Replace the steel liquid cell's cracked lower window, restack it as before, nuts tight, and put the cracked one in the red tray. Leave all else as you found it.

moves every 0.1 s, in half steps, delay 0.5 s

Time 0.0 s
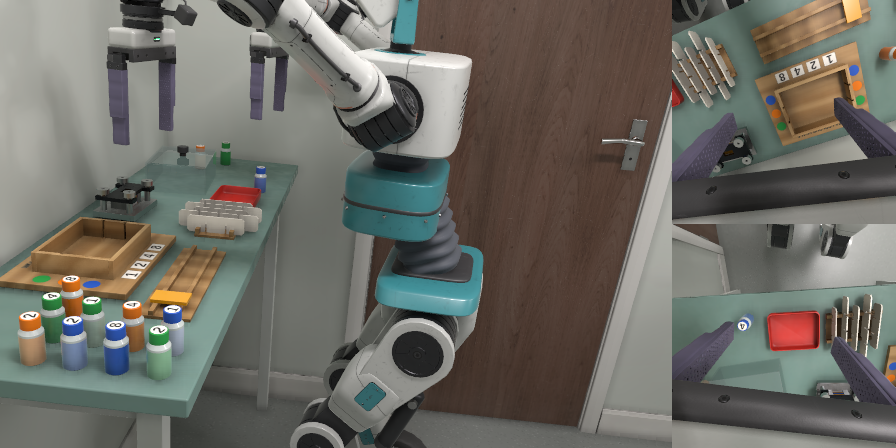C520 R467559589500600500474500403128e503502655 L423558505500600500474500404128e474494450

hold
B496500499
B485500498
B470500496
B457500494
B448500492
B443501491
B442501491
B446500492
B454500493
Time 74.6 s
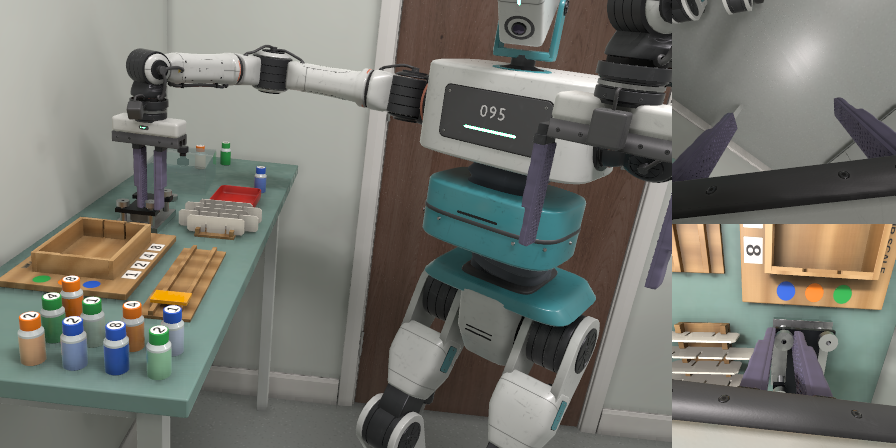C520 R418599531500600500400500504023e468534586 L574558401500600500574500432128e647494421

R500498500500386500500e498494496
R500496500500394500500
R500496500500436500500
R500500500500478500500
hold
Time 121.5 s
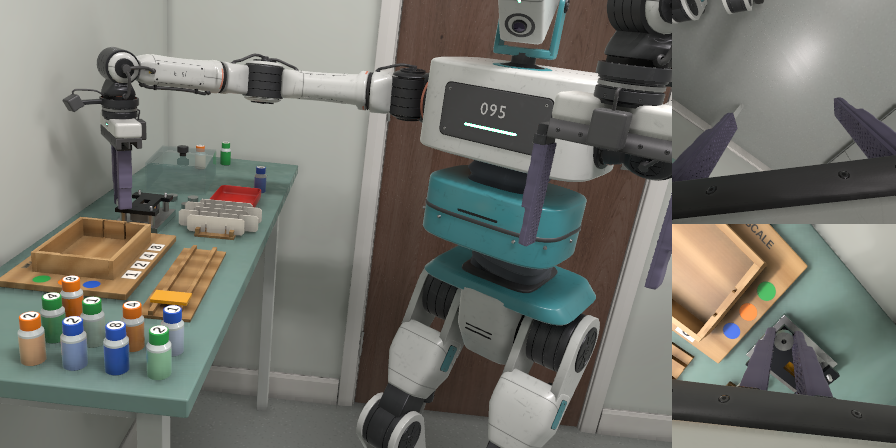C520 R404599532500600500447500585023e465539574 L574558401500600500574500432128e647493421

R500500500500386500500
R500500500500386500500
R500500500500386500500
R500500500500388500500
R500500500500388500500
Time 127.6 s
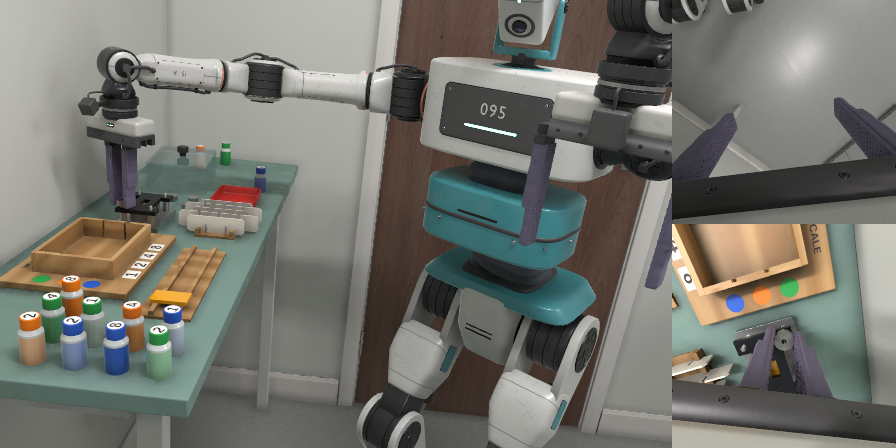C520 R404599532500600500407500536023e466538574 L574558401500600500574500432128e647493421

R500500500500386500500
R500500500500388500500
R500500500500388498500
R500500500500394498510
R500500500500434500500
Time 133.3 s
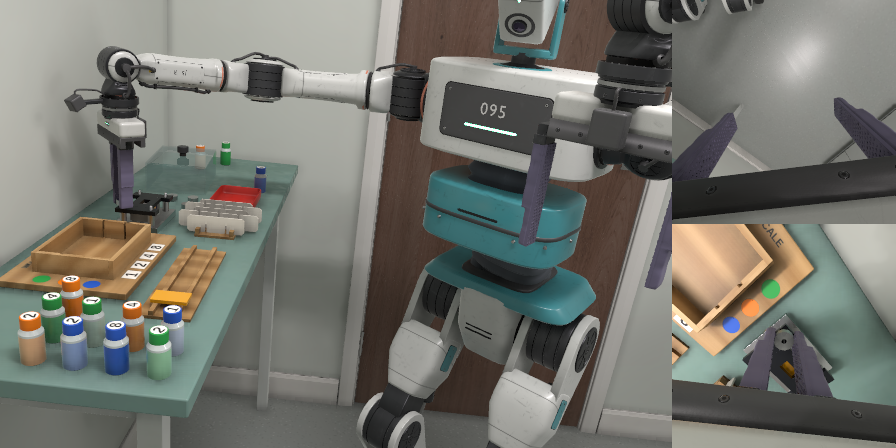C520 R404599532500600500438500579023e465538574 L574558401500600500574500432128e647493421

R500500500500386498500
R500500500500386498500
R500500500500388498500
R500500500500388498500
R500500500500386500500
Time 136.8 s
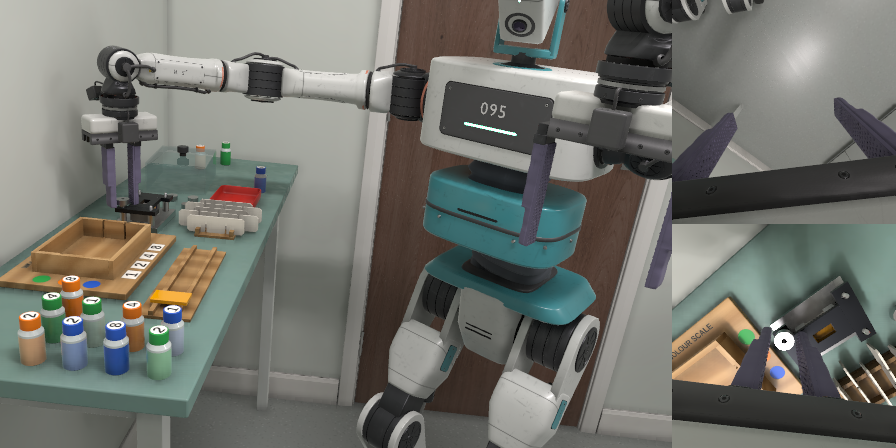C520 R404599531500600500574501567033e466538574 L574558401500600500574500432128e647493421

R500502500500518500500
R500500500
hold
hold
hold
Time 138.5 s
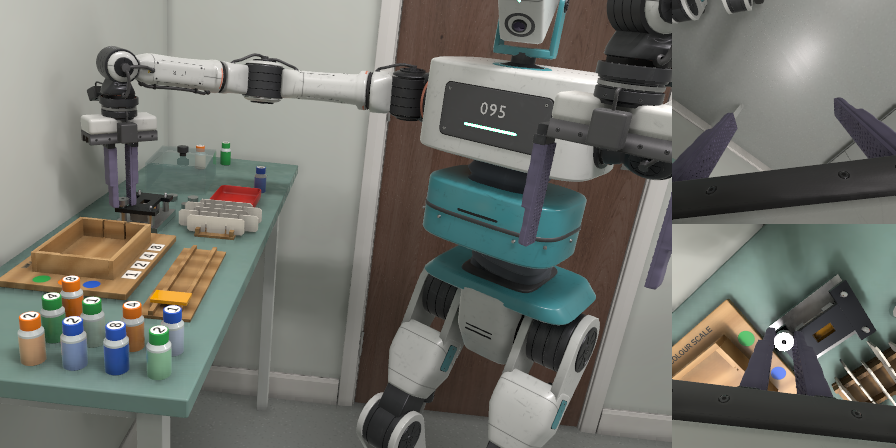C520 R404599532500600500568500573023e465539574 L574558401500600500574500432128e647493421

R500498500500386500500
R500498500500386498500
R500498500500386498500
R500498500498386500500
R500498500498386500500
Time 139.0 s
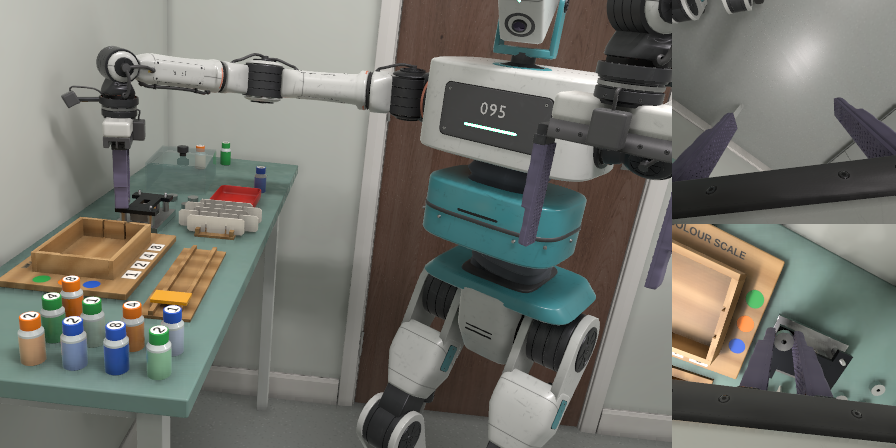C520 R404599532500600500467500594023e465538574 L574558401500600500574500432128e647493421

R500498500500388498500
R500498500500388500500
R500500500500386500500
R500500500500386500500e498492500
R500500500500386500500
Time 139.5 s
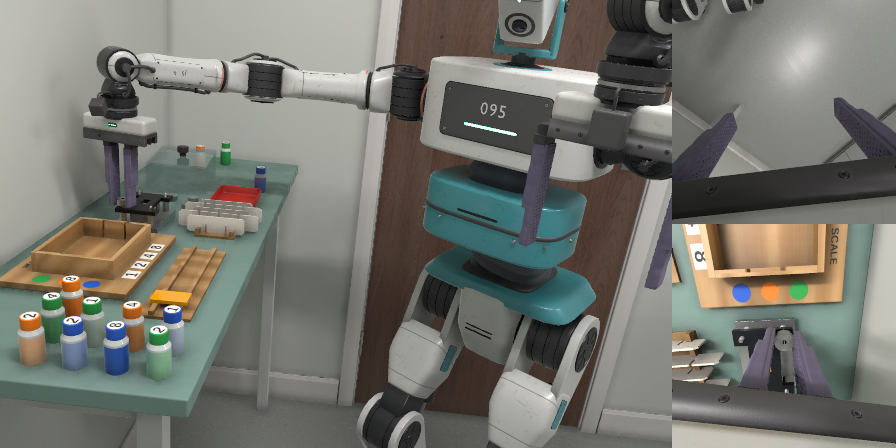C520 R404599532500600500403500525023e465538574 L574558401500600500574500432128e647493421

R500498500500386500500
R500498500500386500500
R500496500500394500500
R500498500500436500500
R500500500502478500500
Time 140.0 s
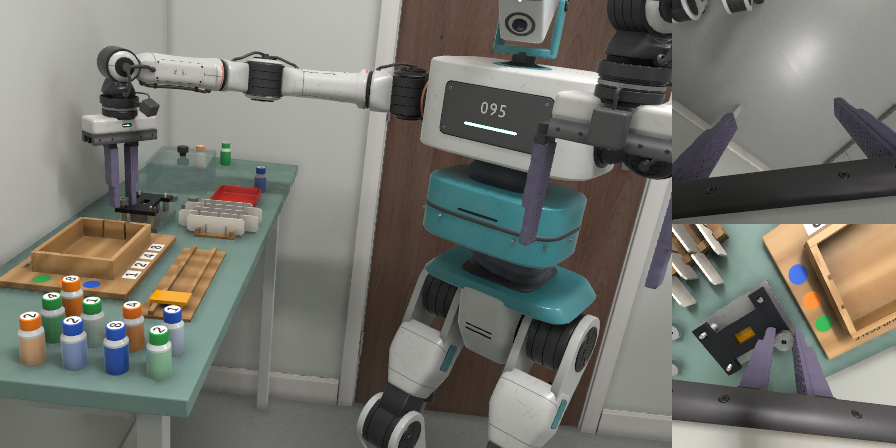C520 R404599532500600500441500419023e466538574 L574557401500600500574500432128e647493421

hold
hold
R500490500
R502482504498502500500
R508476525498508500500
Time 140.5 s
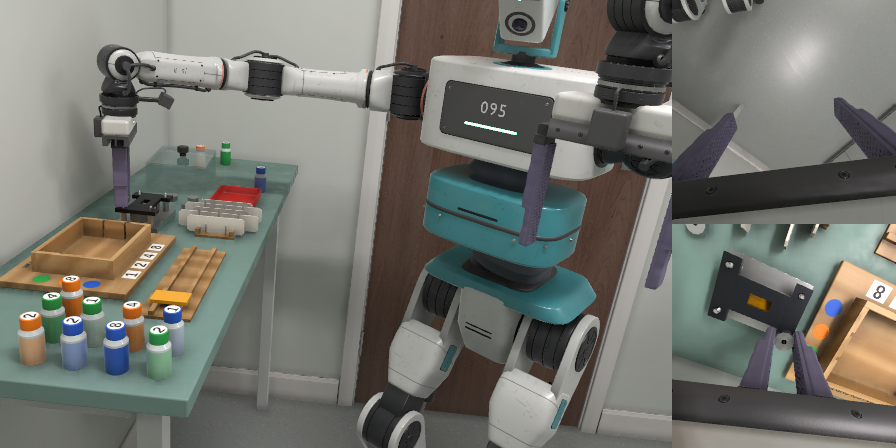C520 R403598531500600500521500402023e466537574 L574558401500600500574500432128e647493421

R514476551500518500500
R522484582500532500500
R528492601500544498500
R530498603500550498500
R528504597500550498500
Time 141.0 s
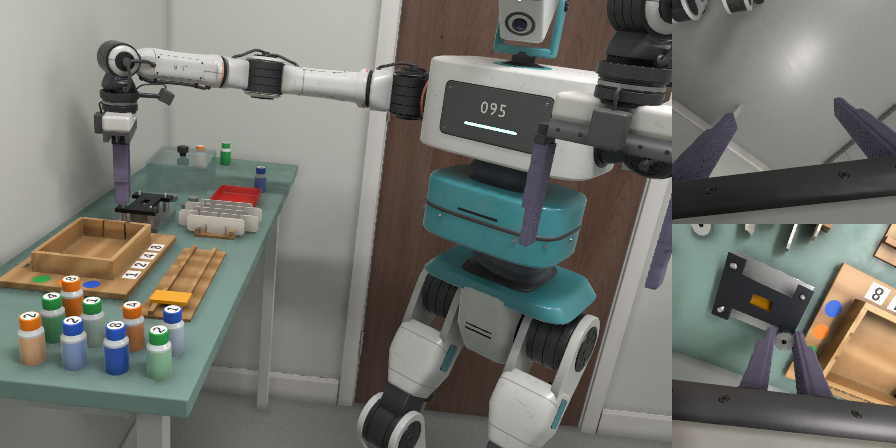C520 R404596532500600500521500402023e466536574 L574558401500600500574500432128e647493421

R524522580500548498500
R519542562500548498500
R511558539500550500500
R504564520500548500500
R503550508500536500500
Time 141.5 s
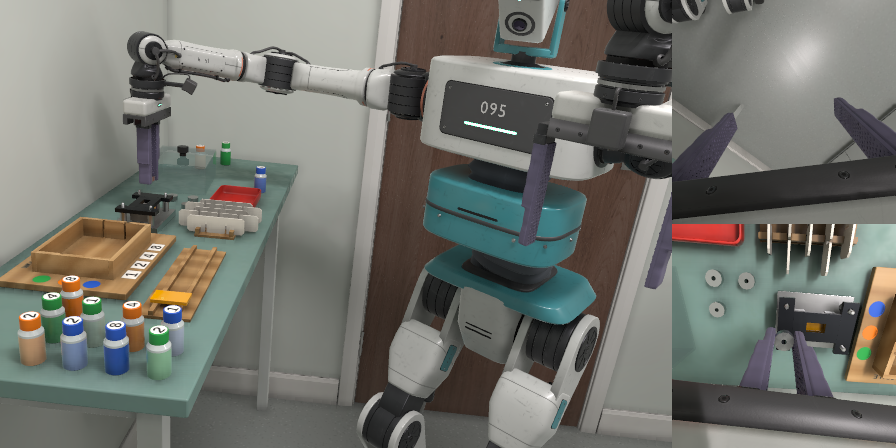C520 R411593557499600500483500401023e472536596 L574558402500600500574500432128e647493421

R500532504500522500500
R500522500500510500500
R500518500500504500511
R500510500
R500502500
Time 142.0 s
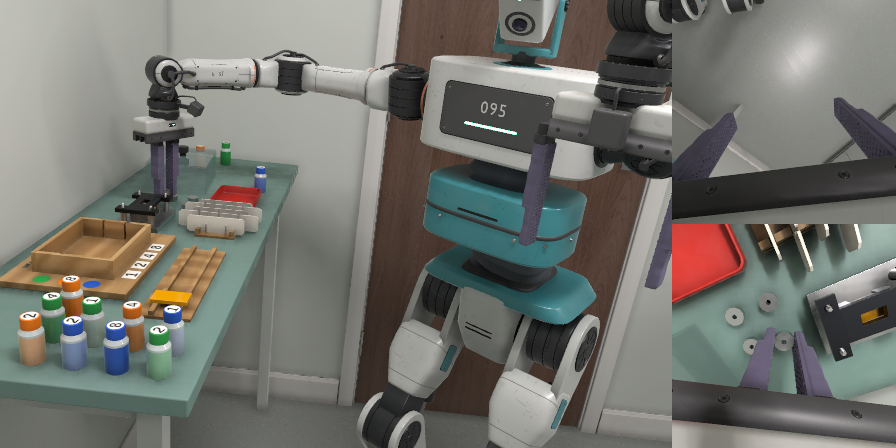C520 R415606569500600500441500419023e478537608 L574558401500600500574500432128e647493421

R500500500
hold
hold
hold
hold
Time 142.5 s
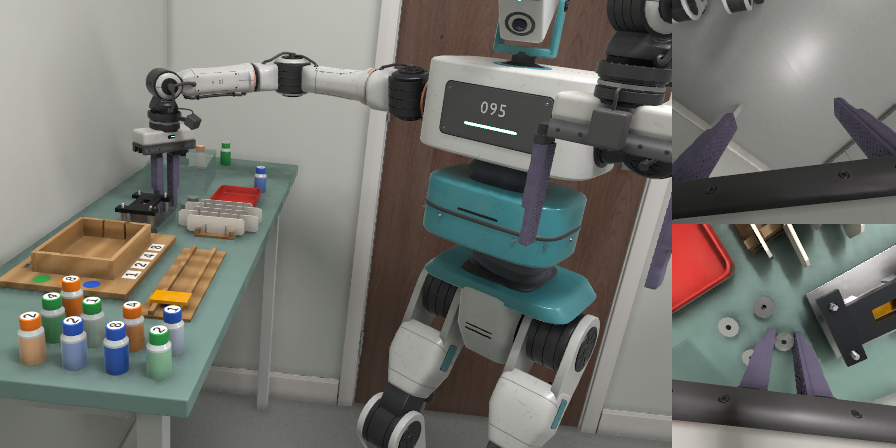C520 R415611569500600500435500424023e478538608 L574558401500600500574500432128e647493421

R500484500
R500464498500502500522
R499440490500514500500
R498426478500530500500
R494436455500554500500
R493458435502576500500
R489482415502584500500e469494439 Le500500502
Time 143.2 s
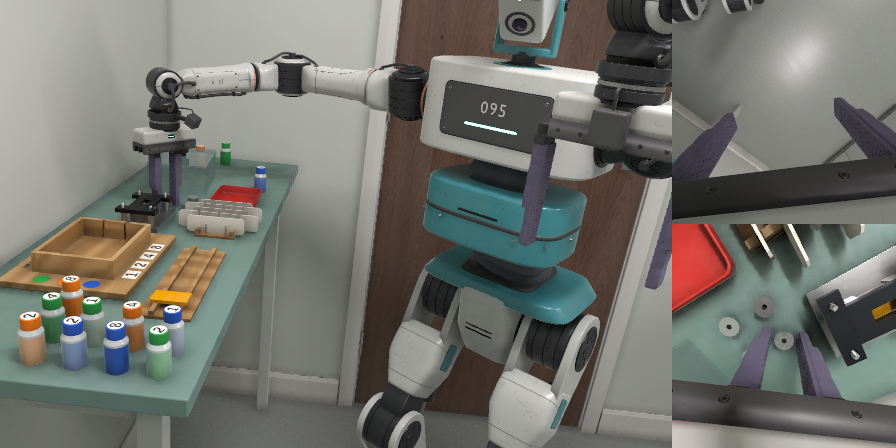C520 R415610569500600500435500424034e478538608 L574558401500600500574500432128e647493421

R488500403500580500500
R490508421500562500500
R494516451500542500500
R498510478498522502500
R501504492
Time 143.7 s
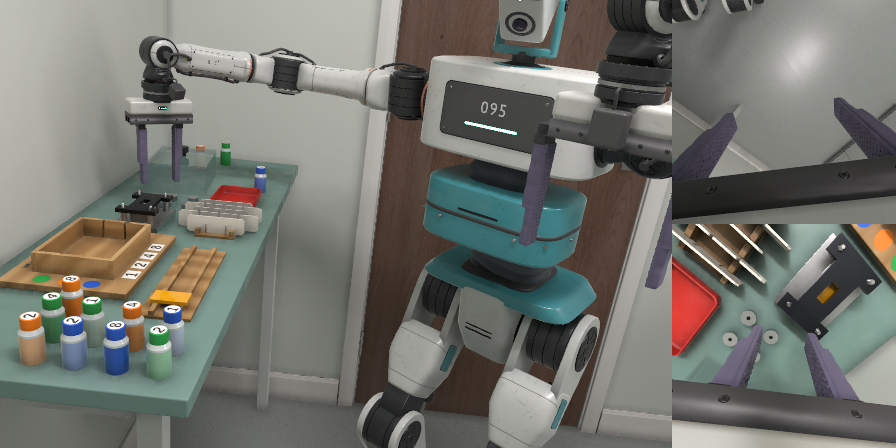C520 R413594560500600500410500455056e475537602 L574558402500600500574500432128e647493421

R500500500500500500500
hold
hold
hold
hold
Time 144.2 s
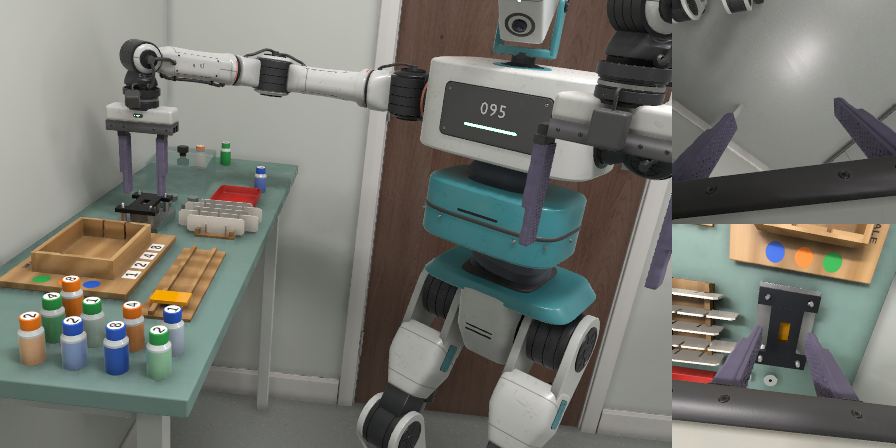C520 R411596542500600500400500505056e469537590 L574558401500600500574500432128e647493421

R500518500
R502532500
R502530500
R500518500500500500460
R500508500500500500460
R500502500500500500460
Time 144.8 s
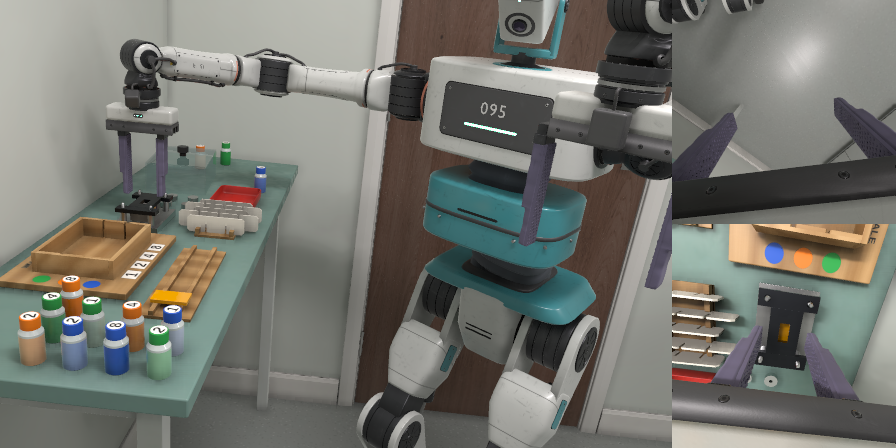C520 R411596542500600500400500505056e469537589 L574558401500600500574500432128e647493421

R500500500500500502460
R498500500500500502490
R498500500500500500490
R500500500500500500490
hold
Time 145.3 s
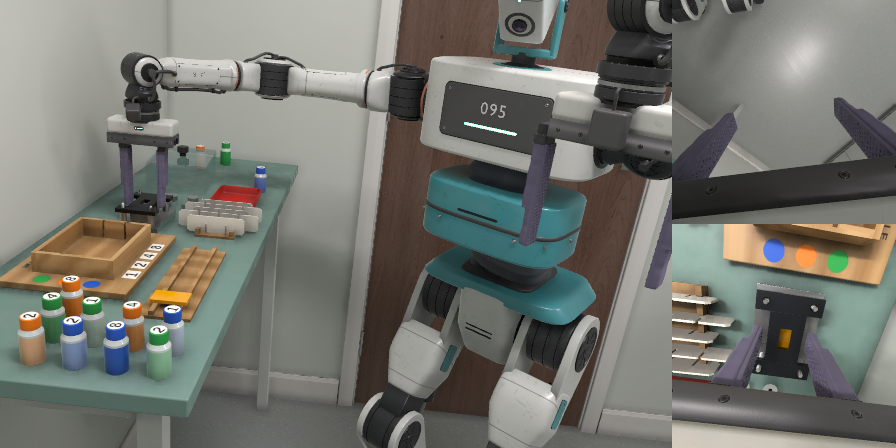C520 R411602542500600500400500505046e469539590 L574558401500600500574500432128e647493421

hold
hold
hold
R500478500
R500454502
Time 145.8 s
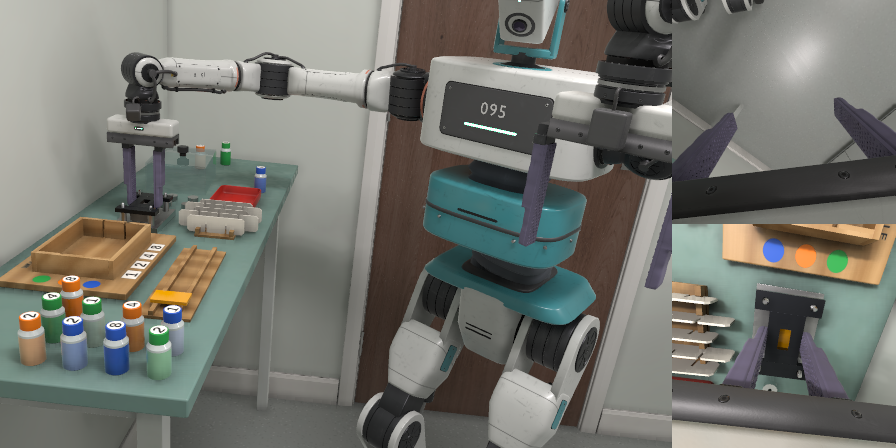C520 R411602542500600500400500505043e469539590 L574558401500600500574500432128e647493421

R495432514
R488424529
R477444556
R470472580
R462488597
R460500601500500500500
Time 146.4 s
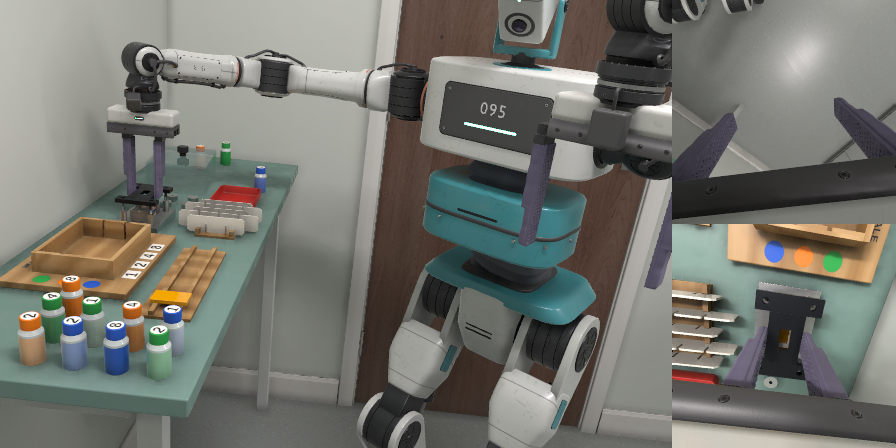C520 R411595543500600500400500505043e469537590 L574558401500600500574500432128e647493421

R467528586
R475556564
R485578541
R490588521
R495574510
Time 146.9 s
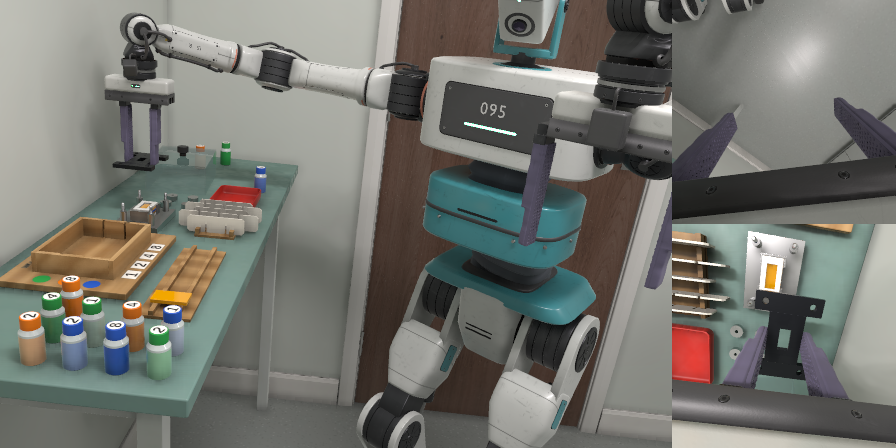C520 R403585563500600500400500505043e470534593 L574558402500600500574500432128e647493421

R500552502
R500538500
R500530498500500500513
R500518500
hold
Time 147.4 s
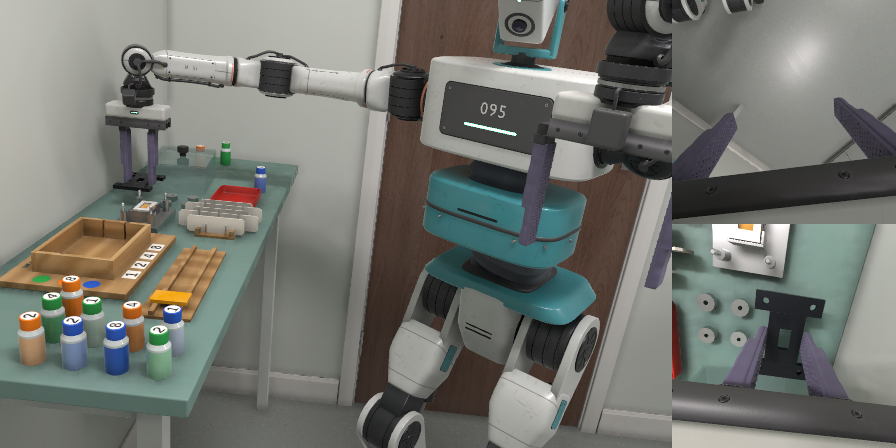C520 R398603576500600500400500505043e471538595 L574558402500600500574500432128e647493421

hold
hold
hold
hold
hold
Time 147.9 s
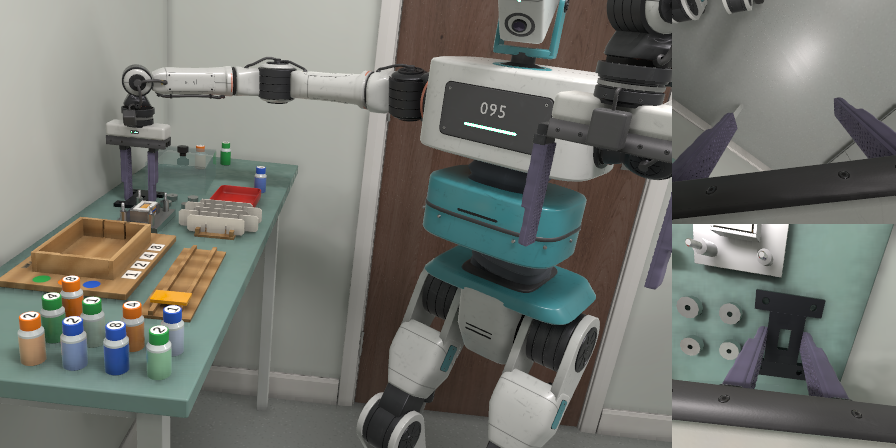C520 R398612576500600500400500505043e471541595 L574558401500600500574500432128e647493421

R500490500
R500474498500500500488
R503448492
R507426483
R515428467
R520446449e498480498 Le498500500
R528472426
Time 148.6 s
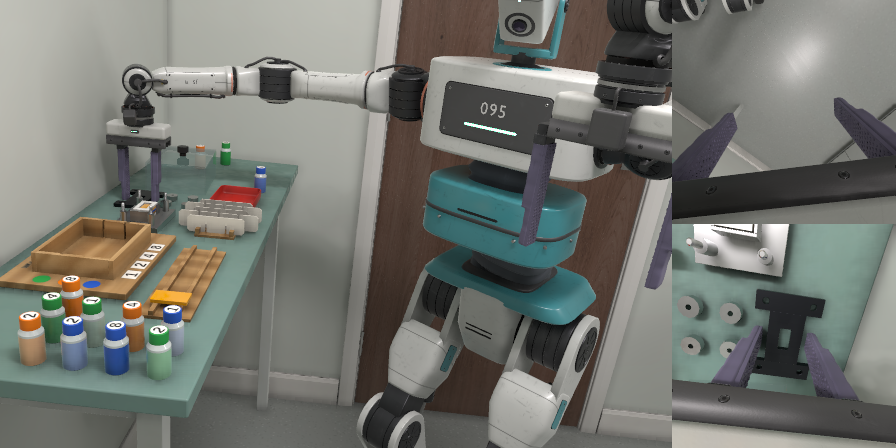C520 R398611576500600500400500505056e471541595 L574558401500600500574500432128e647493421

R535492409
R538504403
R536506407
R528510430
R518514455
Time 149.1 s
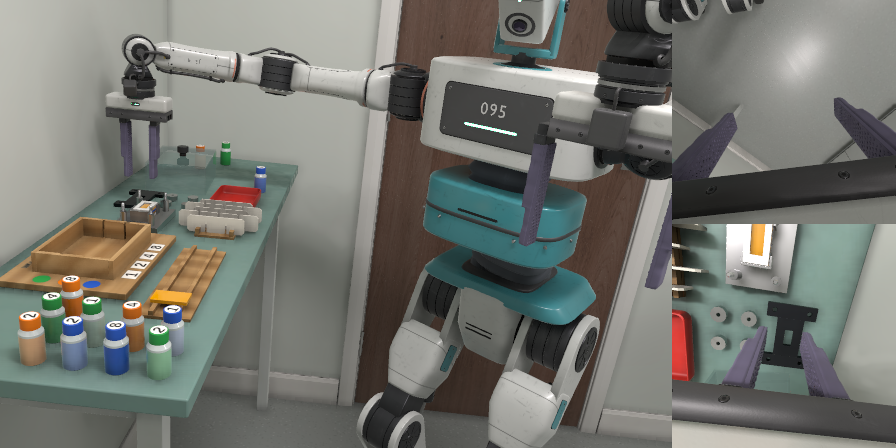C520 R401594569500600500400500505044e471536595 L574558402500600500574500432128e647493421

R508510481
R502504494
hold
hold
hold
